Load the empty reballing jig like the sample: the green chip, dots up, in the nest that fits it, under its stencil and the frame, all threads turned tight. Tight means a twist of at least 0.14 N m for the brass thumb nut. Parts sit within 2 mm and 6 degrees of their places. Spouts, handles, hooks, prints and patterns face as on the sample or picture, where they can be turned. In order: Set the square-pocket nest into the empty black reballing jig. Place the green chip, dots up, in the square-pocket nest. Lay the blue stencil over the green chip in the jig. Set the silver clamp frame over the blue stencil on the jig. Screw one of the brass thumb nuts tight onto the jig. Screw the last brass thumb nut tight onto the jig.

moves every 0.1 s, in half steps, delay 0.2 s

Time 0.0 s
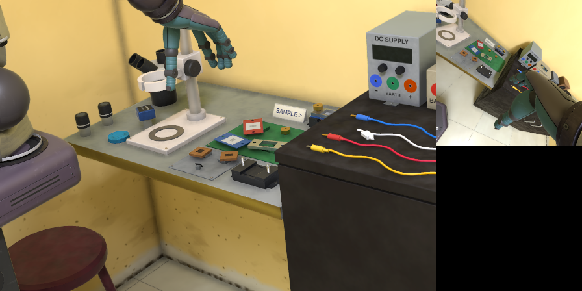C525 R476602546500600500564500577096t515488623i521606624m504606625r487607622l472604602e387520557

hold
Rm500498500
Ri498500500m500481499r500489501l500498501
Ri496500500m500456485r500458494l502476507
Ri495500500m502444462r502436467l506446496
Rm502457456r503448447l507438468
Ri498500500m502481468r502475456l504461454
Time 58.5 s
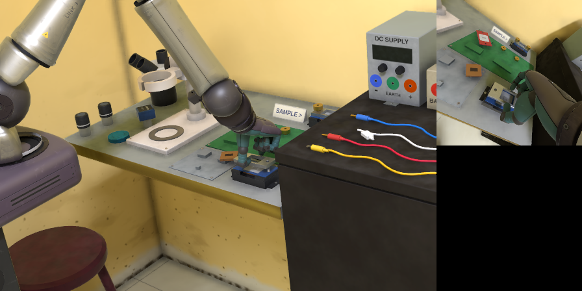C525 R497677606492599510566498575021t517522607i517570608m506545562r490542556l478542551e446548580

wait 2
R498502500
R499504498
R499510498
R500512498
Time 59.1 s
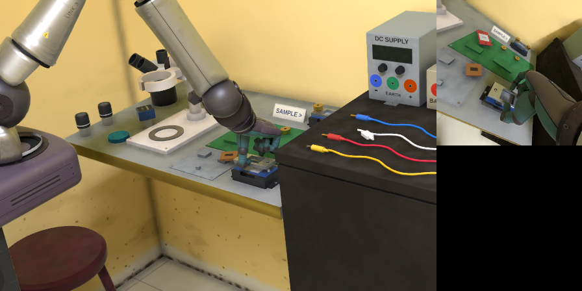C525 R497677606492599510566498575021t517522607i517570608m506545562r490542556l478542551e446549580

R500512500
R498510500
R498506500
hold
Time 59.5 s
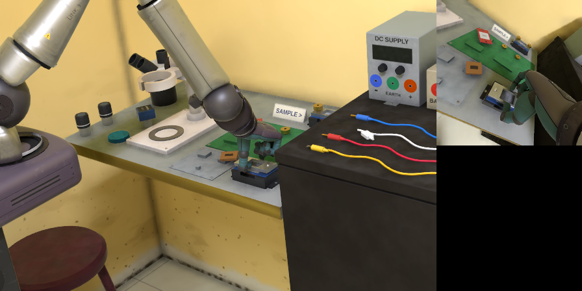C525 R498680606492599510566498575021t517522607i517570608m506545562r490542556l478542551e447550580

hold
hold
R498500500t500502499i501496498
Rt500499500i500499500
Rt500498500i500502500
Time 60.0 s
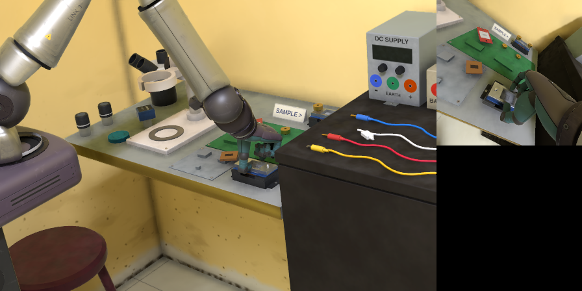C525 R498680606492599510566498575021t517522607i517570608m506545562r490542556l478542551e448551580

Rt499495500i499505500
Rt499496500i499506500m500500501r500500501
Rt499498500m500499505r500499504l500498504
Rm500499506l500499503
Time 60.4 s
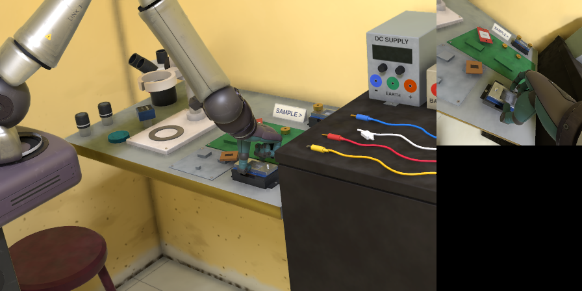C525 R498680606492599510566498575026t516519607i517573608m506545562r490542556l478542551e448551580

Ri500500499m500500506r500499507l501497504
R499492498m500500506l501499504
R498484500t501501500m500499505r500499505l501499504
R501470504m500499504r500500502
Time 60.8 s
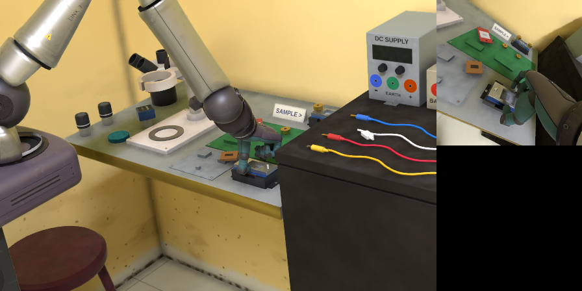C525 R498680606492599510566498575027t515518607i516575608m506545570r490541563l479539556e448551580

R504458517500502500500r500500502l500500502
R514456543498506500500
R525466576497510497500m500500501
R534480605493512496500
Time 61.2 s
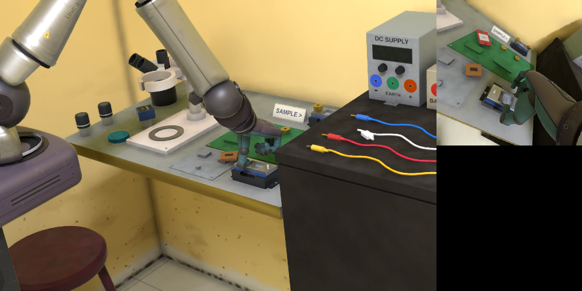C525 R499675609493599509567498574026t516519607i516575607m506544574r490541566l478539559e444547580

R539488620493514496500
R542490623493514494500
R542488623493514494500
R542490625493516494500
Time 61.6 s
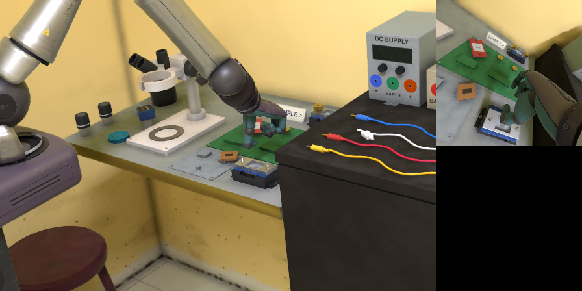C525 R505672627495600506572500569026t516519607i516575607m506543574r490541566l478539560e441549589

R542490625493516494500
R541494621493516494500
R540500617495514495500
R530508596495512495500
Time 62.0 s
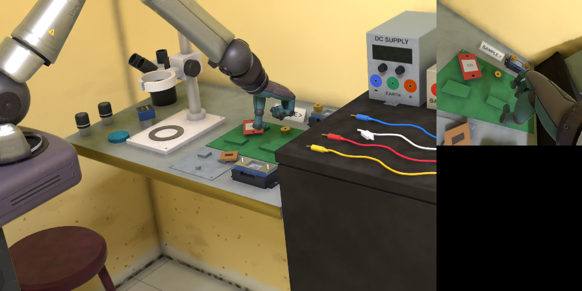C525 R511671644497600502577501564026t516519607i516575607m506543574r490541566l478539560e437556606

R521520567
R510522535
R505516514
hold
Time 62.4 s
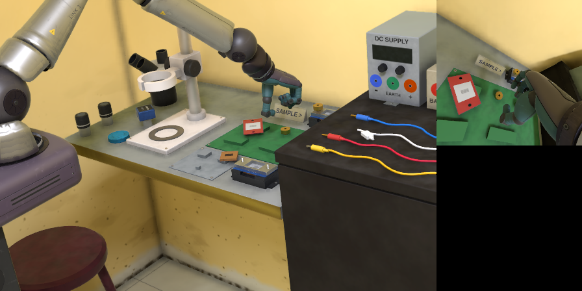C525 R517673660499600499581501559026t516519607i516575607m506543574r490541566l478539560e431566619

R500502500
R500500498
hold
hold
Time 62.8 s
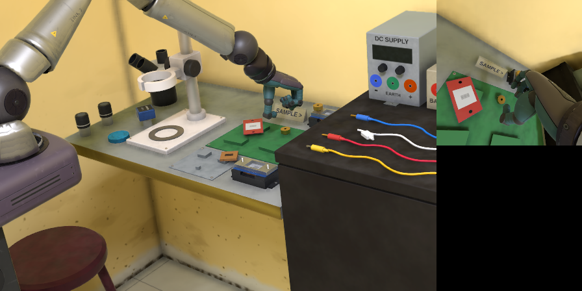C525 R517675661500600500581500559026t516519607i516575607m506543574r490541566l478539560e432567620

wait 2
Rt500498504i500503506m500500504
Rt502490512i501513514m499505522
Rt502480516i502524516m499522541
Rt498475512i504525510m500554545
Rt498480505i505513504m501553529
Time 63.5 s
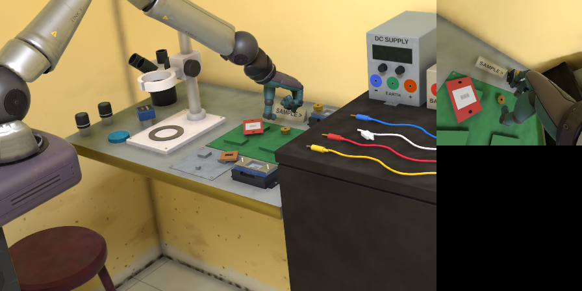C525 R517675661500600500581500559044t518509618i517589621m505547597r490541566l478539560e432567620

Rt499488500i505504500m502541509
Rt499495499i504502500m501519500
hold
Rt499499500m500503500
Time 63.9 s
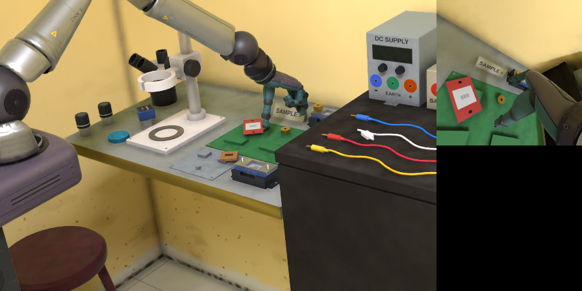C525 R517675661500600500581500559096t516489623i523602626m506603625r490541566l478539560e432567620

Rt500515501i500491500m500488500
R499500498t500517502i500489501m500488500
R499502498t500514501i500489500m500489500e497506505
Rt500511500i500490500m500488500
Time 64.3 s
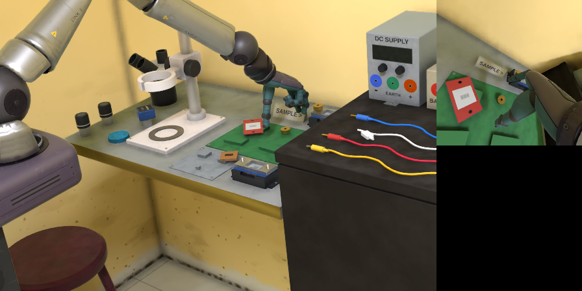C525 R517675661500600500581500559082t515500625i523595626m506597626r490541566l478539560e432567620

R499504498t500511500i500490500m500488500
R500504498t500511500i500489500m500488500
R500504498t500510500i500490500m500488500
Rt500509500i500489500m500488500
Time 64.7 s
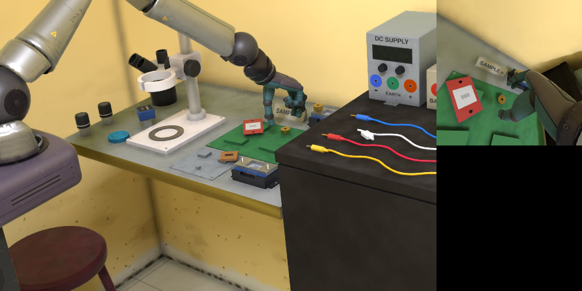C525 R517676661500600500581500559056t515513625i523583626m506584626r490541566l478539560e432568620

R500502498t500500499i500496500m500496500
R499504498t500509498i500494499m500495499r500500499l501500499
R499504498t500502500i500496500m500497500r500499500l501500500
R499504498t500503500i500496500m500496500
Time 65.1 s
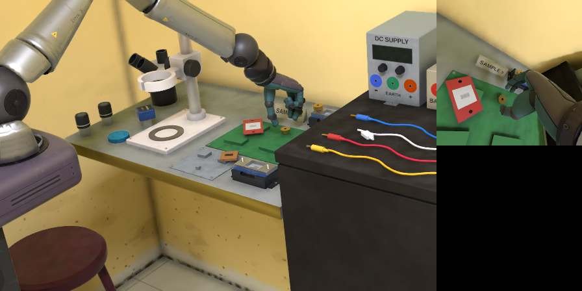C525 R517676661500600500581500559037t515522624i523573625m506573625r490541566l479539559e432568620

R499504498t500504499i500496499m500497499
Rt501520495i499489497m500490497r500500497l500501498
R500504498t500503499i500497499m500498499r500500499l500501500
Rt500495502i500503501m500502501r500501500l500500501
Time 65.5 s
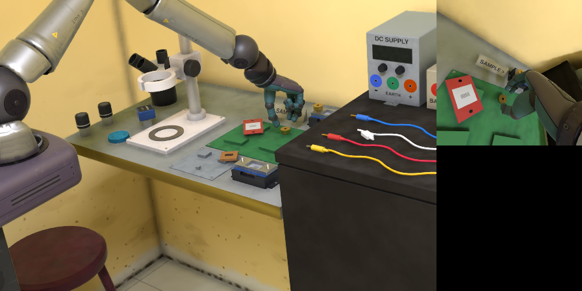C525 R517677661500600500581500559018t516533622i523565624m506566624r490540565l479539558e433569620

R500504498t499489503r500500502
R498502500r500500501
R498504500
R499504498
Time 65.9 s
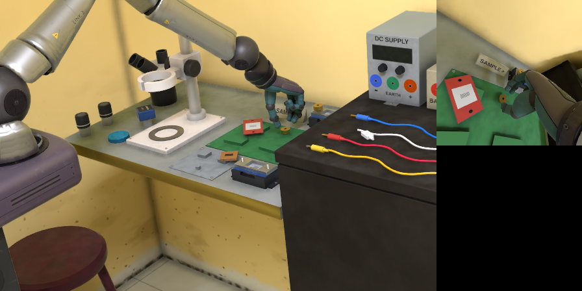C525 R517678661500600500581500559031t515524624i523570625m506570625r490540566l479539560e433569620

R499508498
R500514498
R500520498
R500524498
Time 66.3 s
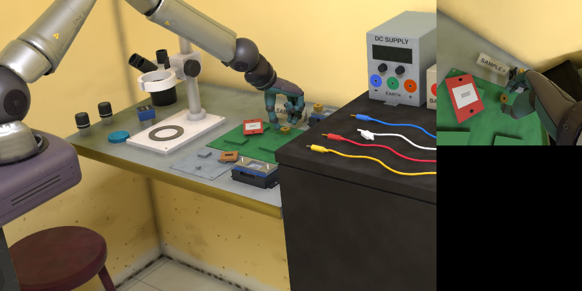C525 R517679661500600500581500559032t515524624i523570625m506570625r490540566l479539560e434570620

R499520498
R499514498
hold
hold
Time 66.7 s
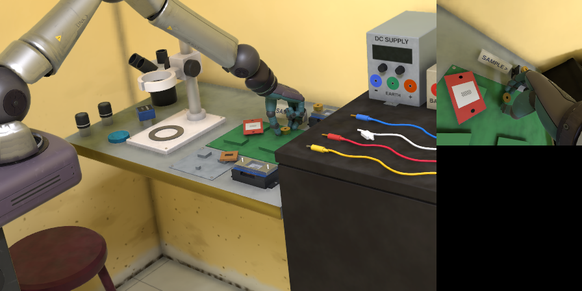C525 R517683661500600500581500559032t515524624i523570625m506570625r490540566l479539560e435572619

Rt500506500i500495500m500495500
hold
Rt500506500i500495500m500495500
Rt500504500i500495500m500495500
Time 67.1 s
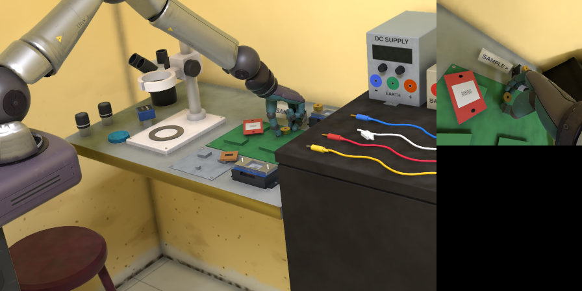C525 R517683661500600500581500559024t515527625i523567625m506566625r490540566l479539560e436572619

Rt501509498i500496499m500496499r500500499l500500499
Rt502521493i499490497m499491496r500500497l501500497
Rt503529488i498487495m499488494
Rt502524491i498489496m499489495r500500497
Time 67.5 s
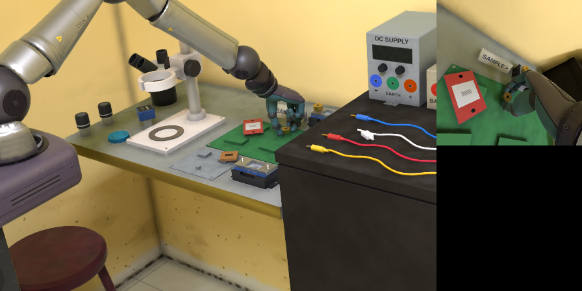C525 R517683661500600500581500559017t515532624i524563625m506564625r490540564l479539558e436572619

Rt502522492m500488495r500500497l501500497
Rt501520493m500489496
Rt501519493i499490497m500490496r500500497
Rt501518494i499491497m500491496r500500497l500500498
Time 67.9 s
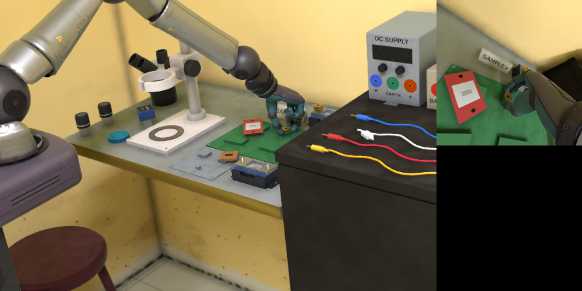C525 R517683661500600500581500559016t515532624i523563625m506563625r490540561l479539555e436572619

R499496498t501516495i499492498m500491497l500500498
R499490498t501515495i499493498m500492497r500501497l500501498
R499482498t501514495l500501498
R499466498t501513496
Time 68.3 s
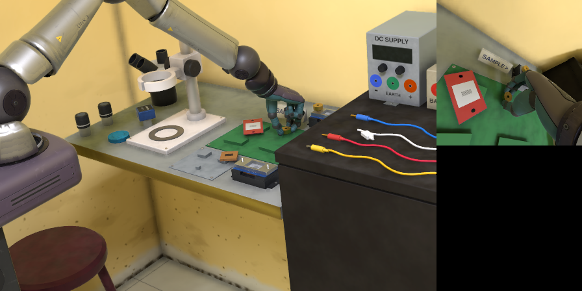C525 R517683661500600500581500559017t515532624i524563625m506564625r490540559l479539553e436572619

R497452495i499494498m500493497r500501499l500501499
R488442474500498500500t501514496i499493498m500492497
R472442446500496500500r500501499l500501499e490428456
R455454413500494500500e509410418
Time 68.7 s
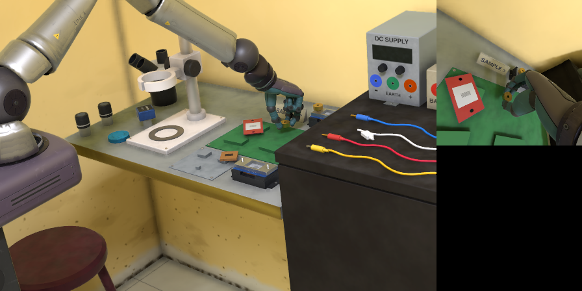C525 R517677660500600500581500559017t515532624i524563625m507564625r490541557l478541551e433567619

R443470394502492500500e531406380
R435482384500490500500r499502499l500501500e537414363
R432488381500488500500e517430389
R430488380498488500500
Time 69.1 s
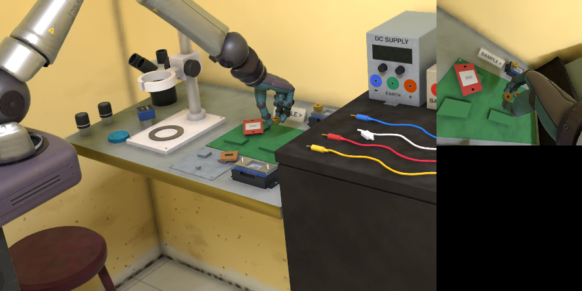C525 R509671644500600501579500562017t515531624i524563625m507564625r490542556l478541551e437552601

R429490378500488500500
R431492378500488500500
R434494381500490500500
R450504408500492500500
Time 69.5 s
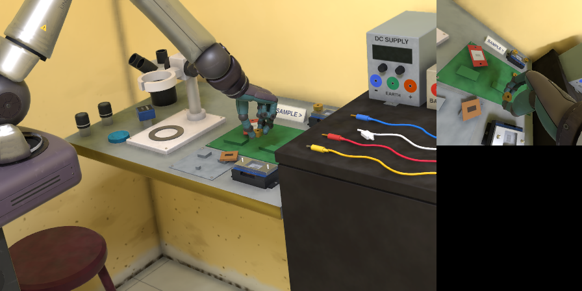C525 R496669622500600500574500568017t515531624i524563625m507564625r490543556l478542551e433543592

R467516439
R483520469
R491516486
hold
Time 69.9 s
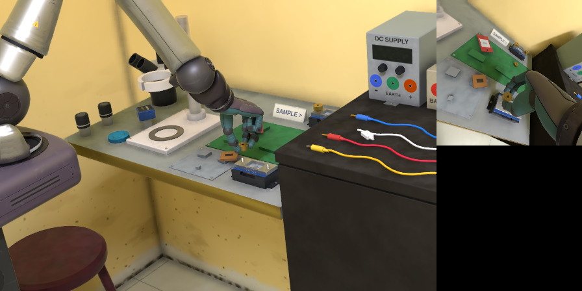C525 R491671612500600500572499569017t515531624i524563625m507564625r490543556l478542551e432541591

R499502498
Re506500493
hold
hold
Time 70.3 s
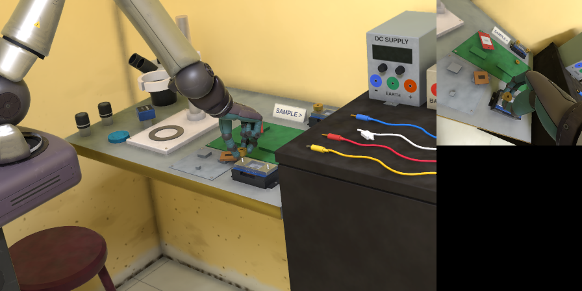C525 R490672612500600500572500569017t515531624i524563625m507564625r490543556l478542551e432542591

R498498500500498500500
hold
hold
hold
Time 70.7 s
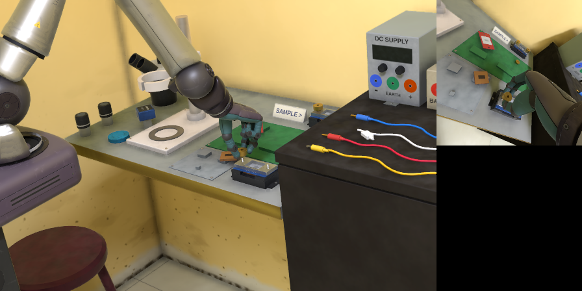C525 R490672612500600500571500570017t515531624i524563625m507564625r490543556l478542551e433542590

R499504498
R496508499
R496514499
R496516499
R498512500500512500500
